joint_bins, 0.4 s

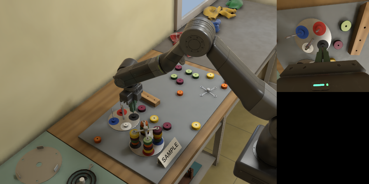R joints -17 56 64 0 60 16, 670 115 66, 0 0 -100, 0 -100 0, 3. Torso joints 449. Base. Camera -3 862 983, 50 -59 -63, -80 -60 -6

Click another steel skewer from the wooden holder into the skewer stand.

128 126 128 128 130 128 47 128 128 128 128
